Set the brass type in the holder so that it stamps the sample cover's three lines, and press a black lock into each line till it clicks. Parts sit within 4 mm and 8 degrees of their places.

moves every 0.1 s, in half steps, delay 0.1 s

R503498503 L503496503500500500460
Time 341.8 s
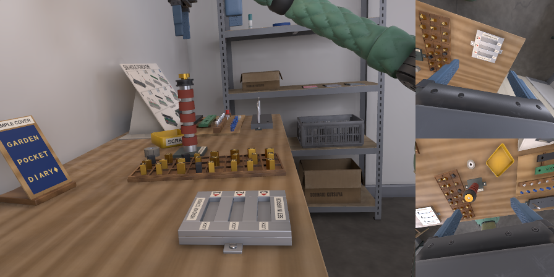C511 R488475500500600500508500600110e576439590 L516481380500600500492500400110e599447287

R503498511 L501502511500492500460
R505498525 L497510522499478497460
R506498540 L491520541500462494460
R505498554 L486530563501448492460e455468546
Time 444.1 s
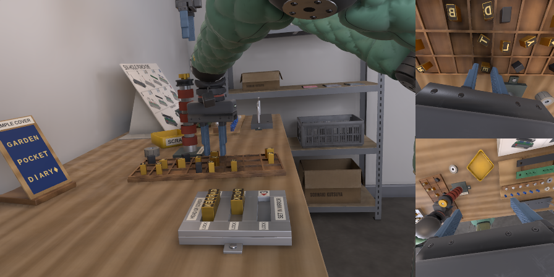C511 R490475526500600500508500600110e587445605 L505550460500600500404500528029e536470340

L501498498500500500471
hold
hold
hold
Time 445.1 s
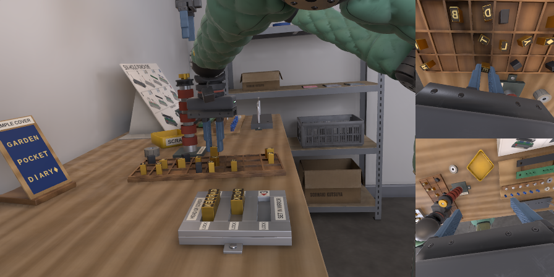C511 R490475526500600500508500600110e587445605 L505546460500600500404500528017e537468340

L505444466500486500500
L506452449500470500500
L509464435500452500500e532484454
L509478429500440500500e535486451
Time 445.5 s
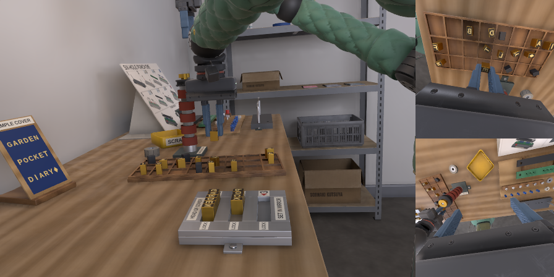C511 R490475526500600500508500600110e586445605 L505535451500600500401500513017e542464333

L509484429500430500500e535490450
L509492427500422500500e536496449
L508496425500418500500e538498449
L508496425500420500500e538500449
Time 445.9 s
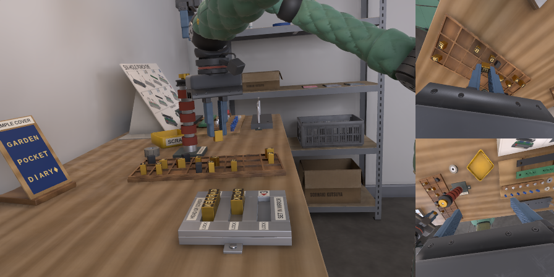C511 R490475526500600500508500600110e587445605 L507533434500600500412500453017e553460318

L508496425500420500500e539500452
L508496425500418500500e541500452
L509498427500420500500e538508456
L507496427500420500500e540506456
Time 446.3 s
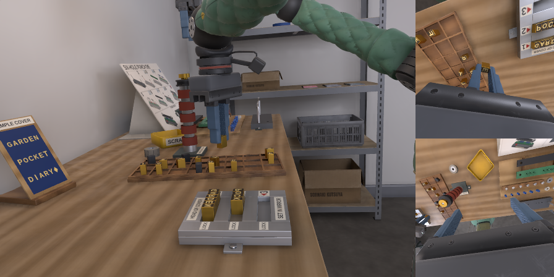C511 R490475526500600500508500600110e586445605 L508533420500600500447500415017e561459308

L508498425500418500500e542506457
L509498427500420500500e541508459
L509498427498420499500e540508462
L507496427500420500500e542510463
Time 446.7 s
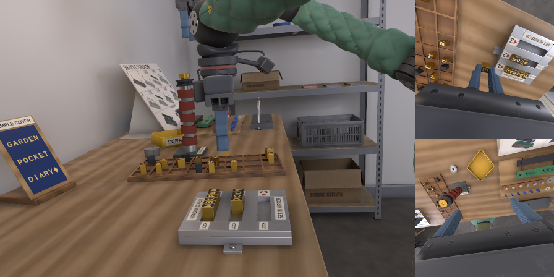C511 R490475525500600500508500600110e586445605 L509533404499600500504500400017e572460297

L507496428500420500500e540516462
L509498427500420500500e542516463
L509500427500420500500
L509502427500418500500e536542461
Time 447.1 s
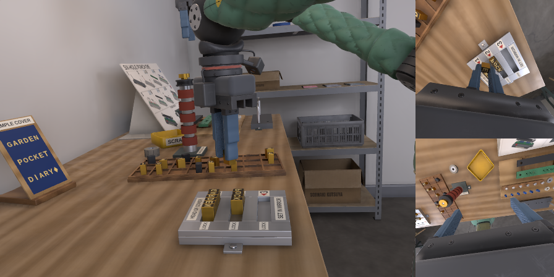C511 R490475525500600500508500600110e586445605 L511534386500600500566501425017e586464285

L508508431500420500500e531550464
L507518435500422500500
L506528449500434500500
L506536464498450499500e507536485
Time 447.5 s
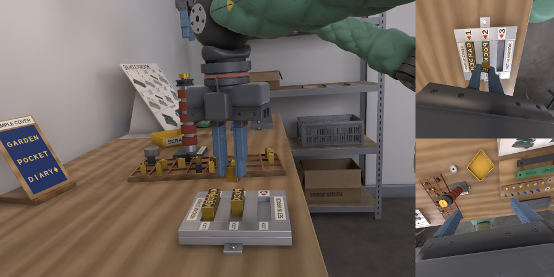C511 R490475525500600500508500600110e586445605 L512538372500600501596501471017e595474277

L505534485498470499500e494532494
L504528499500482500500e487524500
L503516505
L503506505
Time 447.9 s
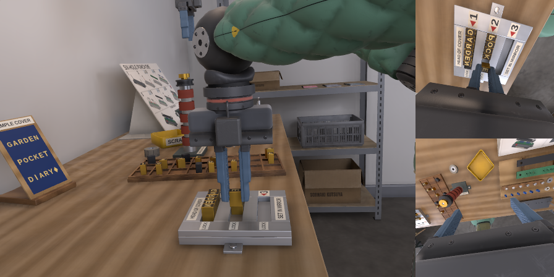C511 R490475525500600500508500600110e586445605 L512544370500600500599500486017e595479275

hold
hold
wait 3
L501496503
L500496506
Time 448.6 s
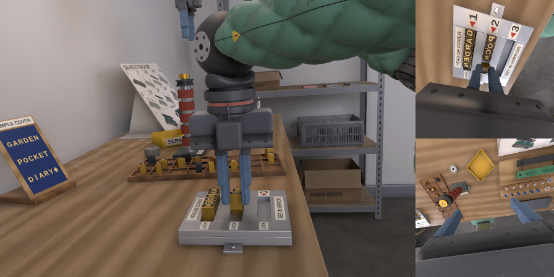C511 R490475525500600500508500600110e586445605 L512545371500600500599500486017e595479275

hold
hold
hold
L504498501
L503502505
